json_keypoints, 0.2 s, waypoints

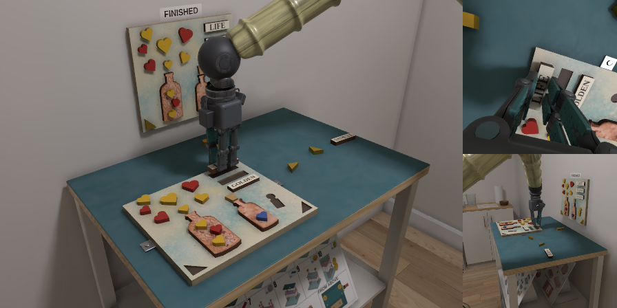R 722 53 49, 0 0 -100, -99 12 0, 19. Base. Camera 157 582 477, 63 -62 -47, -71 -70 -2
{"arm": {"points": [721.7, 53.4, 168.8, 741.2, 51.0, 48.7, 702.1, 55.7, 48.8]}, "base": [0.0, 0.0, 0.000]}

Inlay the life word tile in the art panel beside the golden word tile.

{"arm": {"points": [721.9, 53.2, 163.5, 738.4, 51.0, 43.5, 705.1, 55.3, 43.6]}}
